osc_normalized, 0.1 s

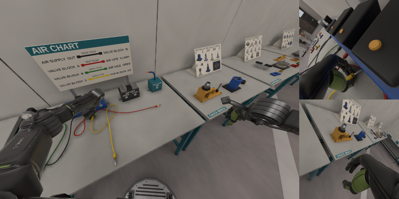R 407 -378 202, 1 0 -100, 86 -51 1, 28, tips 15 25 124, 24 68 125, 6 68 125, -10 40 66, -21 39 60. L 518 450 17, -11 -3 -99, 25 -97 0, 15, tips 15 -32 124, 24 -61 126, 6 -62 126, -10 -40 66, -21 -39 60. Base. Camera 105 3 629, 71 4 -70, 5 -100 0

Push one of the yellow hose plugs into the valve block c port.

[0.000, 0.000, 0.000, 0.000, 0.000, 0.000, 0.42, 0.000, 0.000, 0.000, 0.000, 0.000, 0.000, 0.000, 0.000, 0.000, 0.000, 0.000, 0.000, 0.000, 0.000, 0.000, 0.000, 0.000, 0.000, 0.000, 0.000, 0.000, 0.85, 0.000, 0.009, 0.000, 0.000, 0.011, 0.001, 0.000, 0.013, 0.001, 0.000, 0.000, 0.000, 0.000, 0.000, 0.000, 0.000, 0.000, 0.000]
